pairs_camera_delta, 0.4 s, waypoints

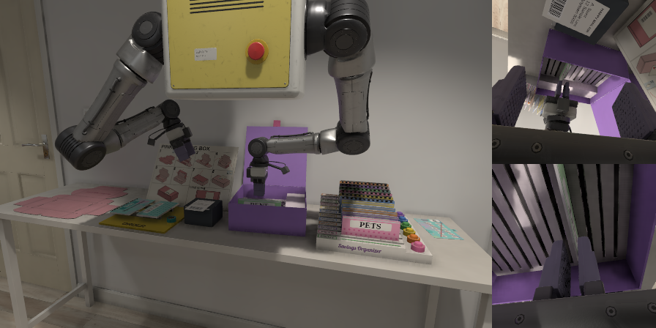R 51 107 1099, 0 98 20, -19 19 -96, 12. L -222 -36 1080, 39 91 17, 3 -20 98, 94. Base. Camera 1253, 0 -98 -20

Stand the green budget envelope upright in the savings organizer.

R: position x=+0 y=+34 z=+7 | L: position x=+0 y=+0 z=+0 | base forward=+0 left=+0 turn_left=+0.0
